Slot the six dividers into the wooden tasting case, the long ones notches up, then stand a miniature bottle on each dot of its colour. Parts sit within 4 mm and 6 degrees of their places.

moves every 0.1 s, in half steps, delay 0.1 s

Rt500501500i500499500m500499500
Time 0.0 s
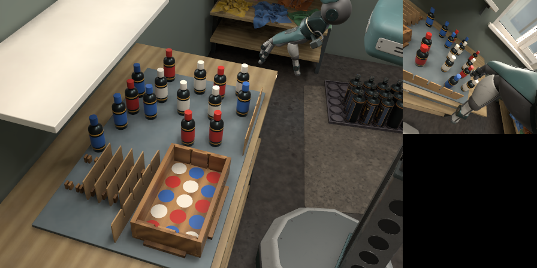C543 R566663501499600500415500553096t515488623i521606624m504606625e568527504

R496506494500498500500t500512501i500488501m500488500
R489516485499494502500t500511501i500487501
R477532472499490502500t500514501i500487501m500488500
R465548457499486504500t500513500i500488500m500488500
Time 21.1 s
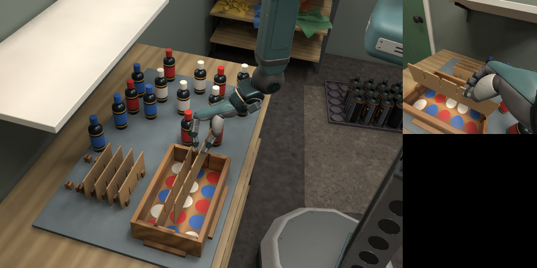C543 R507675424481586454405496532000t515540624i521554625m504554625e552544444

hold
hold
hold
hold
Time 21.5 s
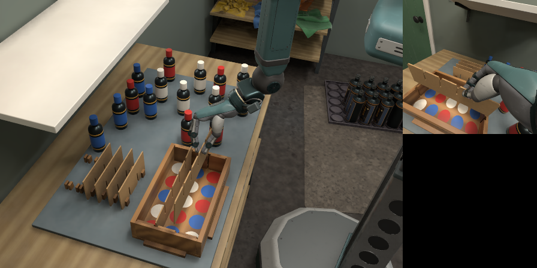C543 R507675424481586454405496532000t515540624i521554625m504554625e552544444

hold
hold
hold
R500510500503498499500
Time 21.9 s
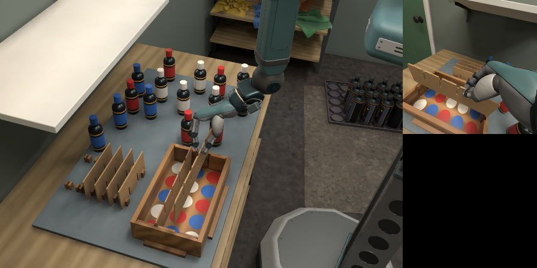C543 R507675424481586454405496532000t515540624i521554625m504554625e552544444

R500520500503496497500
R500522500503496497500
R500516500503498497500
R500512500
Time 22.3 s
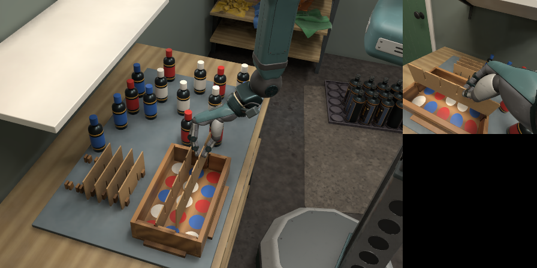C543 R507678423483588455405497530000t515540624i521554625m504554625e552547443

R500510500
R500506500
R500506500
R499508497
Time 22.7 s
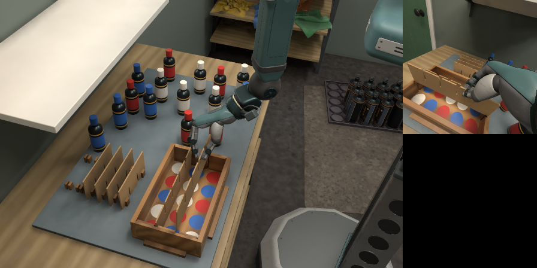C543 R507680423484588456404498529000t515540624i521554625m504554625e552549443

R498508495497500501500
R498506493
hold
R500500496
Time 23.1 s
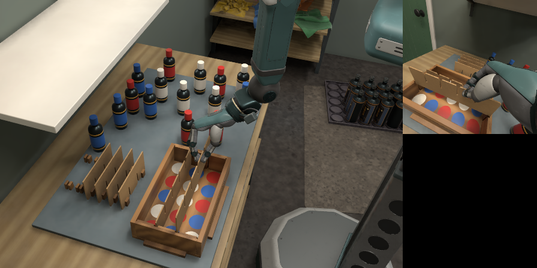C543 R507682422484588455404497530000t515540624i521554625m504554625e552550443

R499500497
R500506500
R501512503
R500514504
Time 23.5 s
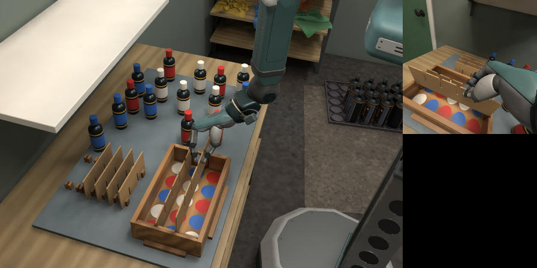C543 R507683422484588455404497529000t515540624i521554625m504554625e552551442

R502512505
Rt502507498
R501502503
R499500502500500500500
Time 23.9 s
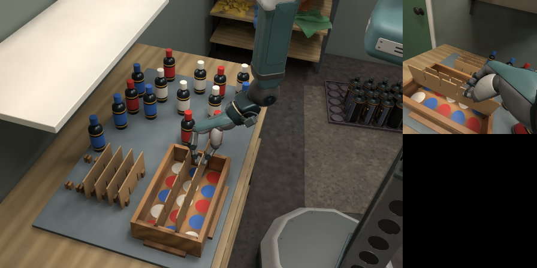C543 R507685423483588455405497530000t515540624i521554625m504554625e551553443

hold
hold
hold
hold
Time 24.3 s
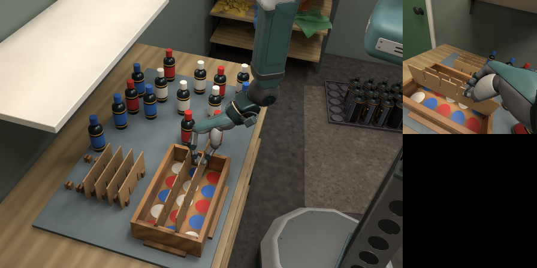C543 R507685423483588455405497530000t515540624i521554625m504554625e551553443

hold
hold
hold
hold
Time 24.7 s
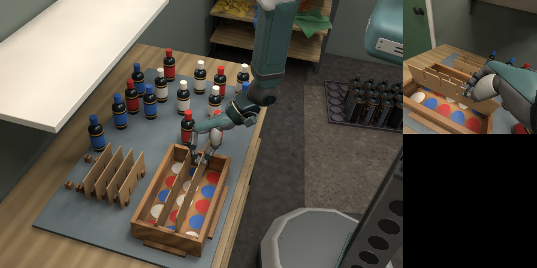C543 R507685423483588455405497530000t515540624i521554625m504554625e551553443

hold
R502504501
R501512503
R501522503
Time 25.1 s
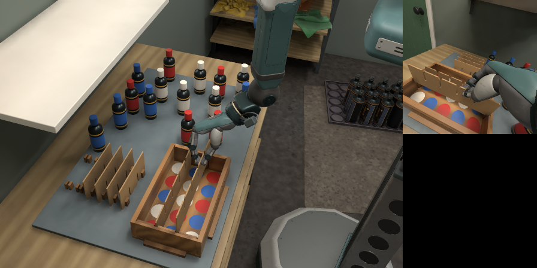C543 R507685423484588455405497530000t515540624i521554625m504554625e551554443

R499528502
R502534501
R500536500
R500530500
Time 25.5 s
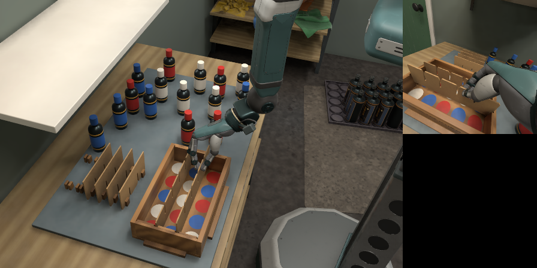C543 R507692423484588455405497530000t516540624i521554625m504555625e551559443

R498522499
R499512497
R501508498
hold
